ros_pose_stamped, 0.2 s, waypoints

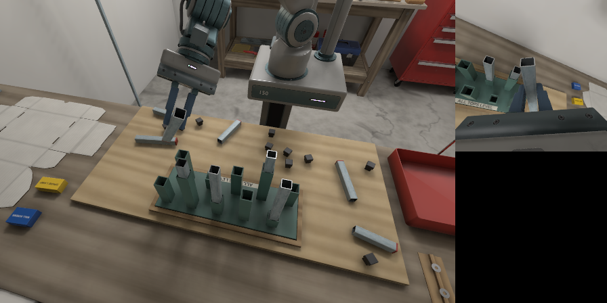R 589 -212 264, 71 -15 -68, 23 -87 44, 20. Base. Camera 873 -30 559, -61 -16 -77, -24 97 -1
pose: {position: {x: 0.5887, y: -0.2123, z: 0.2637}, orientation: {x: 0.896, y: 0.197, z: 0.362, w: 0.163}}
gripper: {position: 0.0196}
base: {forward: 0.0000, left: 0.0000, turn_left: 0.000}

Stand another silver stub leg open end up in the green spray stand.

pose: {position: {x: 0.5831, y: -0.1753, z: 0.2666}, orientation: {x: 0.873, y: 0.091, z: 0.474, w: 0.067}}
gripper: {position: 0.0000}
